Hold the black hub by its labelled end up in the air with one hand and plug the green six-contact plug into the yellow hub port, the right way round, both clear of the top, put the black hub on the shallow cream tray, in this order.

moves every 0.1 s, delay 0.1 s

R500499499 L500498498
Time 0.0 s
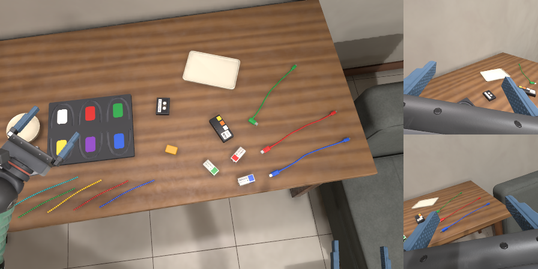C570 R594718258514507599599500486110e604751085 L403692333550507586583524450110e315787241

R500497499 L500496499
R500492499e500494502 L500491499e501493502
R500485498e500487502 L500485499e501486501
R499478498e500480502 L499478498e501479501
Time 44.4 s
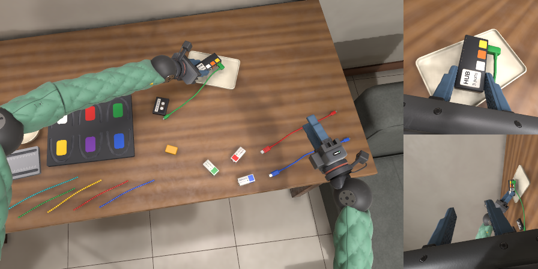C570 R566703336462504593511599500050e577733162 L496765415559568543559500419043e375672316

L499502497
L499507496
L499510496
L499508497
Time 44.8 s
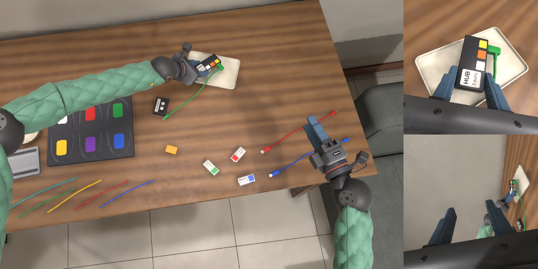C570 R566703336462504593511599500050e577733162 L496767414559568543559500419043e375673316

L499505497
L499503496501499500500
hold
hold
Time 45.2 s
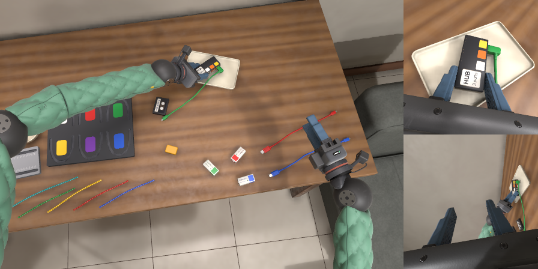C570 R566703336462504593511599500050e577733162 L496770414559568543559500419043e376675316

L501497497500500500500
hold
hold
L500497497500500500511
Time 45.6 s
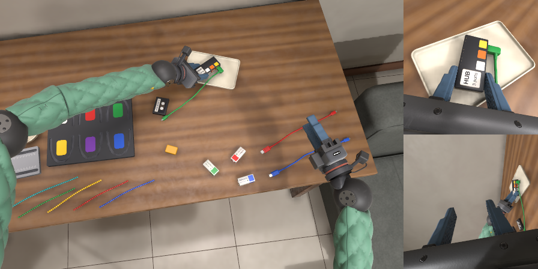C570 R566703336462504593511599500050e577733162 L496771414559568543559500419043e376675316

hold
hold
hold
hold
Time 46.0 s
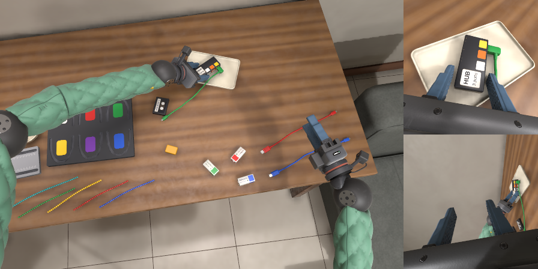C570 R566703336462504593511599500050e577733162 L496771414559568543559499419054e376675316

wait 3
L500496497
L499490496
L497483495
L494473493
L491466491e493485501
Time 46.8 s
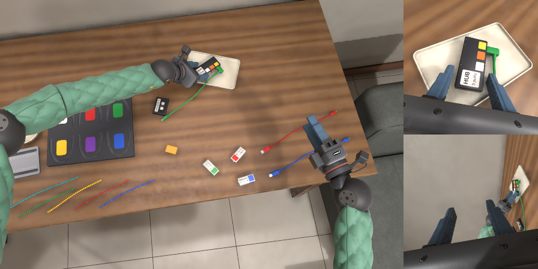C570 R566703336462504593511599500050e577733162 L495769414559568543559499419054e375673316

L487457487e485480500
L484454485
L484459485
L488469489
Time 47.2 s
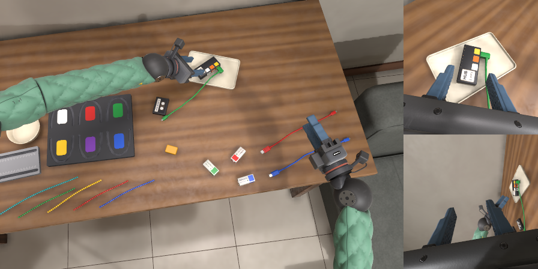C570 R566703336462504593511599500050e577733162 L490753410559568544559500420054e364663315

L494484493
hold
L501498497
hold
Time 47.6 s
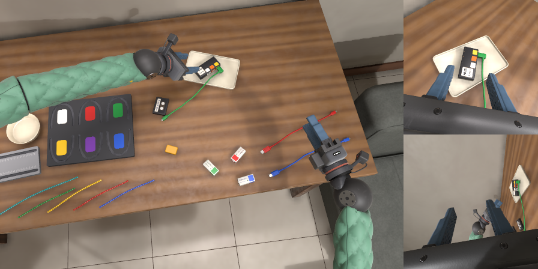C570 R566703336462504593511599500050e577733163 L487746408559568543559500420054e358660314

hold
hold
hold
L501497496
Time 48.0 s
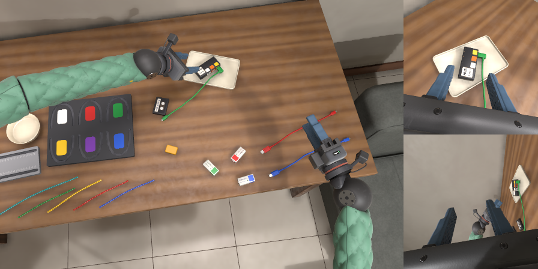C570 R566703336462504593511599500050e577733163 L487746408559568543559500420054e358660314

hold
hold
hold
hold
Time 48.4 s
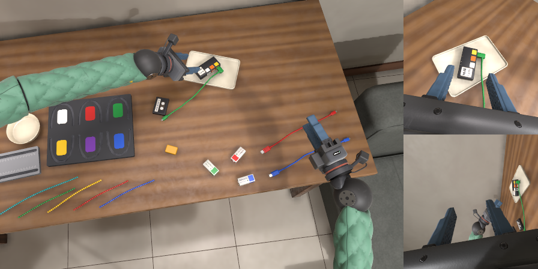C570 R566703336462504593511599500050e577733162 L487745407559568543559500419054e358660314

hold
hold
hold
hold
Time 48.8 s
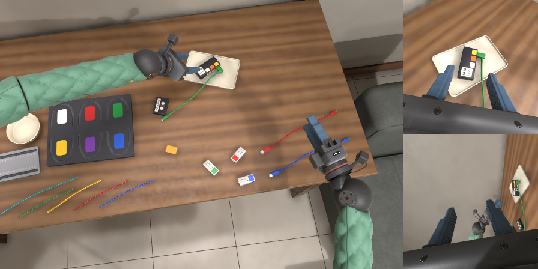C570 R566703336462504593511599500050e577733162 L487745407559568543559500419054e358660314

hold
hold
hold
hold
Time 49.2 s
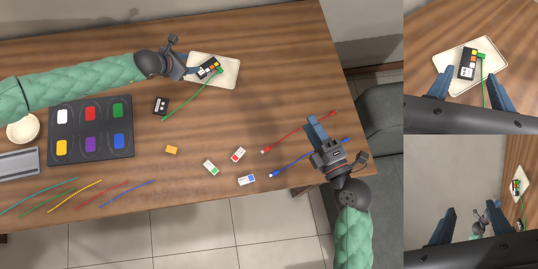C570 R566703336462504593511599500050e577733162 L487745407559568543559500419054e358660314

done
